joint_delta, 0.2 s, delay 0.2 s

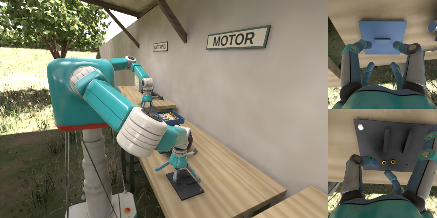R joints 36 75 -63 110 -110 67 -6, 358 -392 786, -1 1 -100, -62 -79 0, 19, tips 0 -16 111, 97 0 108, 0 16 111, -95 0 110. L joints 86 59 -98 119 -96 65 27, 383 214 895, 1 0 -100, 63 -78 1, 64, tips 0 38 123, 38 0 123, 0 -39 123, -38 0 123. Torso joints 468. Base. Camera 81 -885 1291, 35 88 -32, 93 -36 5

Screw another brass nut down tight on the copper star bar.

R490482493468490484489501t500500500i500500500m500500500r498500499 Lt500500500i501500500m500500500r499500500 B500500500
